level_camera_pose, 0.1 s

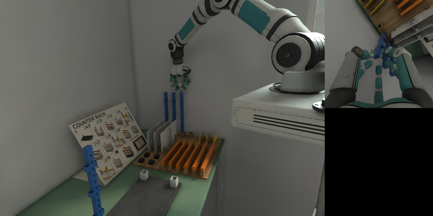R 100 215 1230, 9 98 19, -91 1 41, 35, tips 0 -26 147, 25 -8 147, 15 20 146, -15 20 147, -24 -8 147. Base. Camera 1368, -1 26 96, 100 5 0
R525554558509598519409501541035t500500500i500500500m500500500r500500500l500500500 B500500500

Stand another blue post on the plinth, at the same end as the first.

R527557562509598520409500541036t500499500i500500499m501500500r499501500
